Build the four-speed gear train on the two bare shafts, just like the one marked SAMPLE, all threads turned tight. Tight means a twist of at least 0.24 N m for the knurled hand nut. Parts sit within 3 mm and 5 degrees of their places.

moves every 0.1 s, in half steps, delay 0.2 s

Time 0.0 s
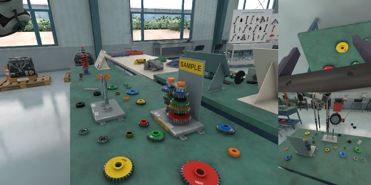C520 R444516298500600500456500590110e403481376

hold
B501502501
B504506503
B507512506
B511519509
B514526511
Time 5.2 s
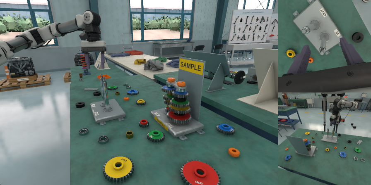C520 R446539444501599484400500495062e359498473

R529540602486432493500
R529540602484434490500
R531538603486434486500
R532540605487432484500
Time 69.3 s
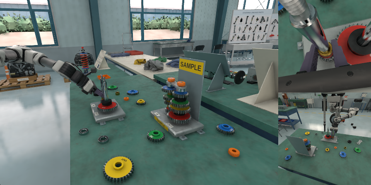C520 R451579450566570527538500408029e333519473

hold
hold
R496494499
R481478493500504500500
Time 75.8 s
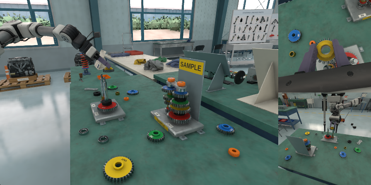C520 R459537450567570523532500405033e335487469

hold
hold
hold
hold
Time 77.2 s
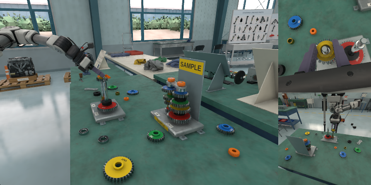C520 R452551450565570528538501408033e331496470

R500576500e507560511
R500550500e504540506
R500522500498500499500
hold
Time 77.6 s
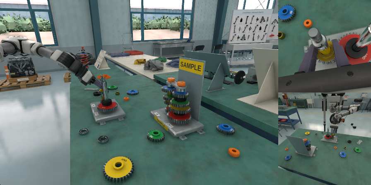C520 R452569450565571528538501408033e333508473

hold
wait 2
R500498500
hold
hold
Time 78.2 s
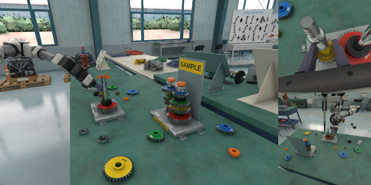C520 R452571450565571527538500408033e333510473

R500498500500500500520
hold
hold
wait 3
R508488503
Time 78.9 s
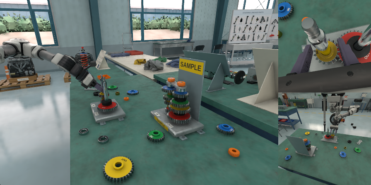C520 R452571450565571527538500408053e333510473

R516464508
R530434511
R543412511e532430495
R552402502500502500500
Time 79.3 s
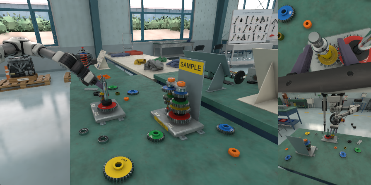C520 R454566451565571527538500408053e334508473

R555402488500504500500
R554418464502506501500
R548444439502508501500
R539478416500508500500e570478496
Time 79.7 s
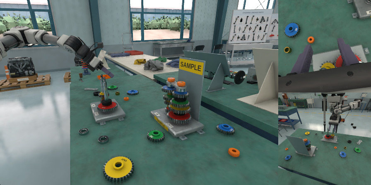C520 R464547451566571526537500407053e342495472

R530506400500510500500e576492496
R525526392500508500500e585500495
R522534389500506500500
R521538391
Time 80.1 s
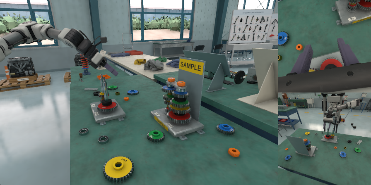C520 R472543433567571522531500405053e356490471

R521538391
R522542393
R521544395500496500500
R521546395500494500500
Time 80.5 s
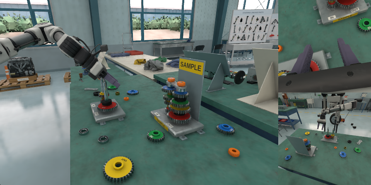C520 R477551410568571521529500404053e377492468

R520546394500494500500e617522436
R518544394499494502500
R515542395500494500500
R511542393500496500500
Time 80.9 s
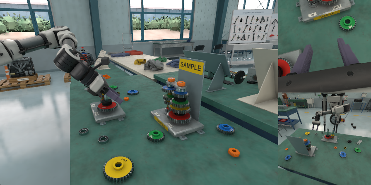C520 R481560388567570523533500406053e402497457

R509540393500496500500
R506538389499496502500
R503538388500496500500
R499542391500496500500
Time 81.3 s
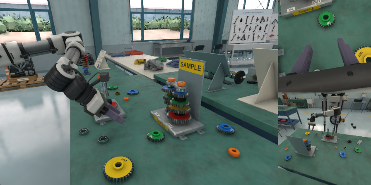C520 R484569366566571526536500407053e422504439

R499550397
R501556417500498500500
R500558447
R499544474
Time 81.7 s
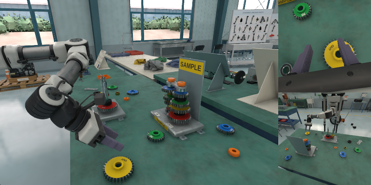C520 R484578344565571527538500408053e435513418

R499522491e506506489
hold
hold
hold
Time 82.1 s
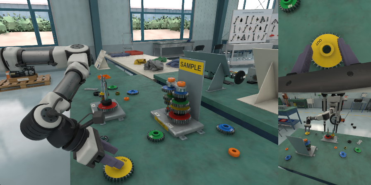C520 R484585339565570528539500408053e438518410

R504510501
R506520500
R506526500
R504522499
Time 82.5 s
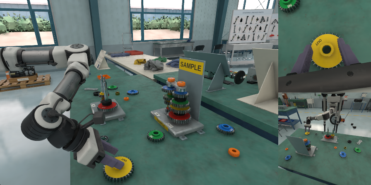C520 R484587339565570528539500408053e438518410

R502514501
hold
hold
hold
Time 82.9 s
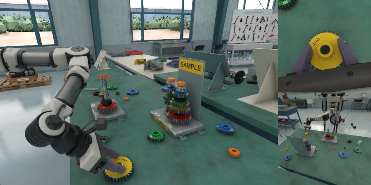C520 R485590339565570528539500408053e438521409

R500500500500500500460
R500500500500498500460
R500500500500498500460
hold
R500500500500502500460
R500500500500502500490
R499486504500500500490
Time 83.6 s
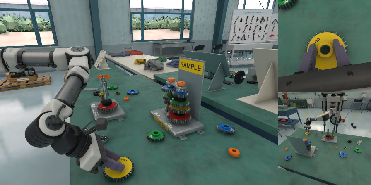C520 R485590339565570528540500408033e438521409

R498462510500500500490
R494432528
R484412550
R479412569501498498500
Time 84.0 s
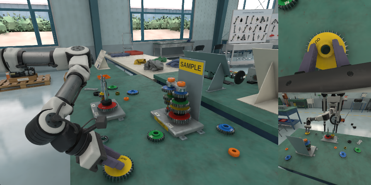C520 R485588340565571528539500408033e438519410

R476422583
R475432591e451450588
R474434595501498498500e441452591
R473436597e432450586
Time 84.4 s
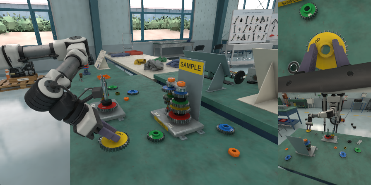C520 R481572353565571528539500408033e432509424

R475438597
R476436595500498500500
R476436595500496500500
R476436594
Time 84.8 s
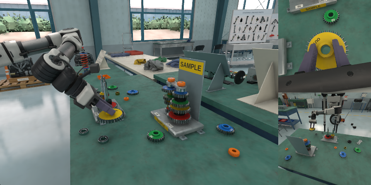C520 R476560372565571528540500408033e419500443

R476436594
R476438594
R473440597501498498500e385478554
R472448599e380486548
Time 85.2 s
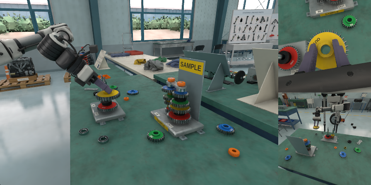C520 R471547392564571529542500409033e399494458

R472456600501500498500e375500544
R469470602501504498500e371516538
R466482605501504498500e368526530
R467498590501504498500e384528519
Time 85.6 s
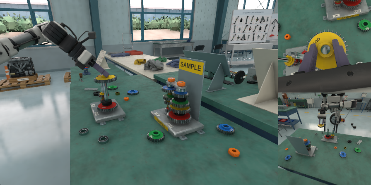C520 R465537412564571529542500409033e374492468

R475510568
R486512539501502498500
hold
R497498503
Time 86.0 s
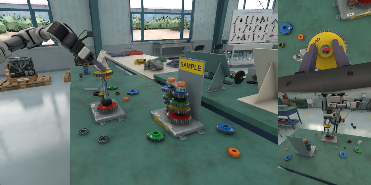C520 R459537430565571527539500408033e351497473

hold
hold
R500518500
R501538503500498500500
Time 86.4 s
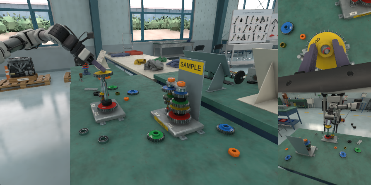C520 R458538433565571527539500408033e349499473

R499546502
R500542500
R498548499
R498560499
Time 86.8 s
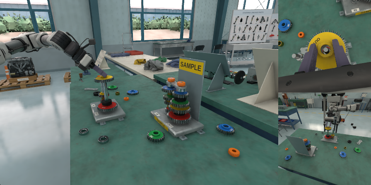C520 R459545433565571528540500408033e350502474

R500576500
R498582499
R498568499
R498546499e502526501
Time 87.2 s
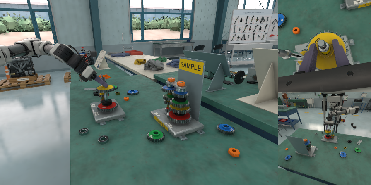C520 R459560433565571528540500408033e351510475

R499530497e506512500
R499524497
R498514499
R498504499
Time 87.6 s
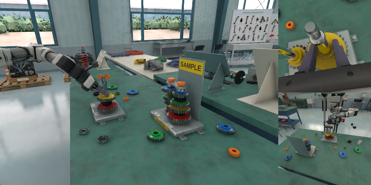C520 R459569433565571528540500408033e352517475

hold
hold
R500500500500500500520
hold
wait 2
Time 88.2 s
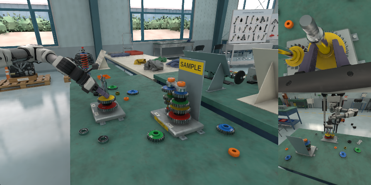C520 R458572433565571528539500408033e352518475

hold
hold
R506488502
R514466509
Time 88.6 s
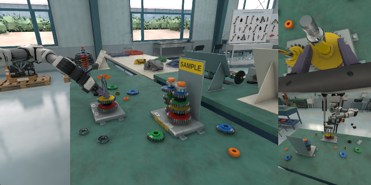C520 R458571433565571528539500408053e352518475

R527442514
R541422515e525446496
R559418509
R574424495
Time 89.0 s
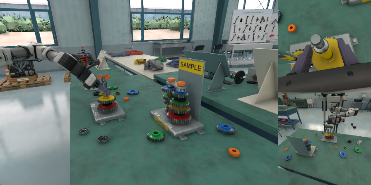C520 R461565435565571528539500408053e353515475

R583444477500498500500
R590470458
R590494446500498500500
R588512439500498500500
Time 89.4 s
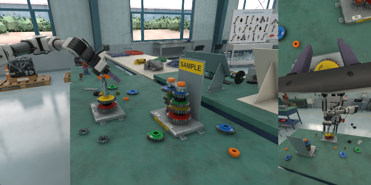C520 R475550434565571528540500408053e366505473

R584524435500496500500
R578536433501494498500
R572546432501494498500e598520448
R561556431500494500500
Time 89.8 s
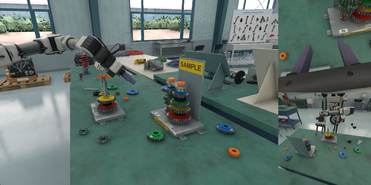C520 R491551424564571529541500409053e389506466

R553560426
R544562420
R538558414501504498500
R531554409501506498500
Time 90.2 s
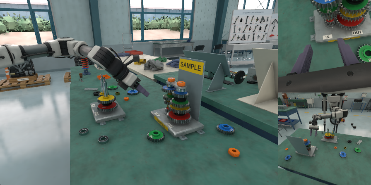C520 R507562407563571532545500411053e408511455

R527556408500508500500
R524560411498508499500
R517562430500506500500
R510556455500504500500
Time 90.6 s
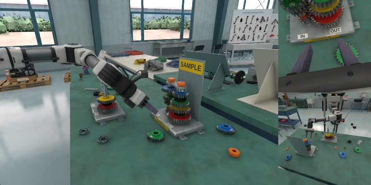C520 R514573389564571530542500409053e421519443

R506540479
R503520492
R501504498
hold
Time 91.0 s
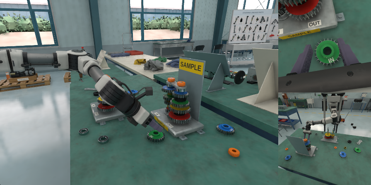C520 R517585379565571528539501408053e426526435

hold
R501512503e499496502
R501522503e501506498
R501526503e497512501
R502522501e498514499
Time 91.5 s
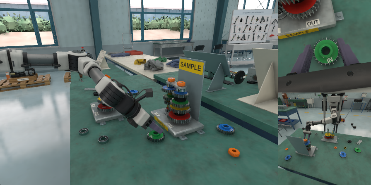C520 R517586378565571528539500408053e426526434

R499514502e501506498
R500506500
hold
R500500500
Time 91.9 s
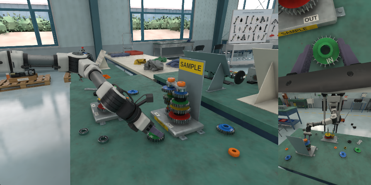C520 R517590379565571528539500408053e426528434

hold
hold
hold
R499502502
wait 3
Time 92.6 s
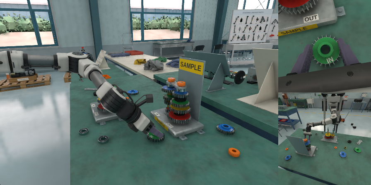C520 R517591379565571528539500408053e426528434

R500500500500502500460
R500500500500502500460
R500500500500500500460
hold
hold
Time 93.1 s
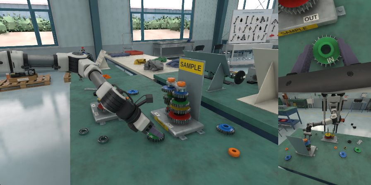C520 R517591379565571527538500408053e426528434

R500500500500500500460
hold
hold
R497486503
R493460508
